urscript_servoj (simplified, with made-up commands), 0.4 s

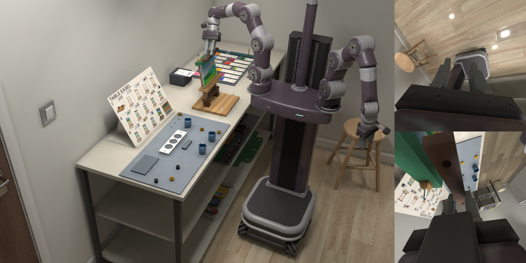R joints 112 2 25 85 -152 -91 -119, 44 -501 1161, 56 14 -81, -6 99 13, 23. L joints 47 6 28 122 -27 33 -142, 191 410 948, -25 9 -96, 84 -47 -27, 40. Torso joints 703. Base. Camera 2012 473 2112, -73 -39 -56, -47 88 0
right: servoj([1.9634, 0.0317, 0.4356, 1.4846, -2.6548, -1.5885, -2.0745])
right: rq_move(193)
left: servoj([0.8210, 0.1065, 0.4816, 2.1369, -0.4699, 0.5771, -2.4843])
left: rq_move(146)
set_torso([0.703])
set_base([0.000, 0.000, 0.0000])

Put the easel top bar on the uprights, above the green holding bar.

right: servoj([2.1344, 0.2517, 0.3228, 1.2263, -2.7348, -1.8074, -2.1483])
right: rq_move(254)
left: servoj([0.8202, 0.1057, 0.4821, 2.1373, -0.4714, 0.5765, -2.4822])
set_base([0.000, 0.000, 0.0001])
